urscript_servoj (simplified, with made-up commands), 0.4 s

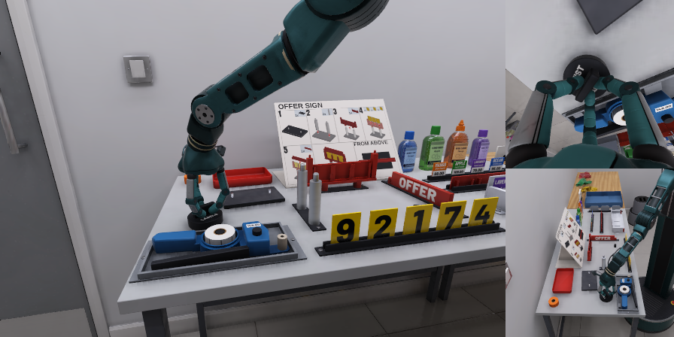R joints -2 39 27 -24 -30 -144, 614 -6 35, 0 0 -100, -96 29 0, 16, tips 0 -19 153, 12 7 151, -13 8 151. Torso joints 814. Base. Camera 234 349 273, 54 -79 -27, -83 -56 -3
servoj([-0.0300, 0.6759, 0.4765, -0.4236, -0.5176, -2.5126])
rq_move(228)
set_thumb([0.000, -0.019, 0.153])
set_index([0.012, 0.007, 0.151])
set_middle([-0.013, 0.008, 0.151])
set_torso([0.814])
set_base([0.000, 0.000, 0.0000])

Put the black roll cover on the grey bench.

servoj([-0.0302, 0.6823, 0.4588, -0.4337, -0.5072, -2.5016])
rq_move(216)
set_thumb([0.000, -0.023, 0.152])
set_index([0.016, 0.009, 0.151])
set_middle([-0.017, 0.010, 0.151])
set_base([0.000, 0.000, -0.0003])
